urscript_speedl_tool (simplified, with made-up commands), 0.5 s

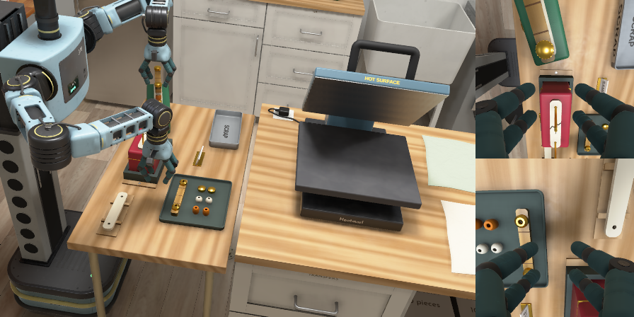R -157 977 1144, 1 100 0, -99 1 12, 36, tips 18 -26 131, 19 26 131, -19 25 131, -19 -26 131. L -199 841 1481, 0 100 1, 99 0 -13, 44, tips 19 30 131, 19 -30 131, -19 -30 131, -19 30 131. Base. Camera 1090, 5 61 79, 100 -9 0

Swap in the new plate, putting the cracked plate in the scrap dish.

right: speedl(in_tool([0.134, 0.163, 0.054, 0.00, 0.00, 0.00]), a=5)
right: rq_move(154)
right: set_thumb([0.000, 0.000, 0.000])
right: set_index([0.000, 0.000, 0.000])
right: set_middle([0.000, 0.000, 0.000])
right: set_ring([0.000, 0.000, 0.000])
left: speedl(in_tool([-0.195, 0.004, 0.023, 0.00, 0.00, 0.02]), a=5)
left: rq_move(155)
left: set_thumb([0.000, 0.000, 0.000])
left: set_index([0.000, 0.000, 0.000])
left: set_middle([0.000, 0.000, 0.000])
left: set_ring([0.000, 0.000, 0.000])
set_base([0.000, 0.000, 0.000])
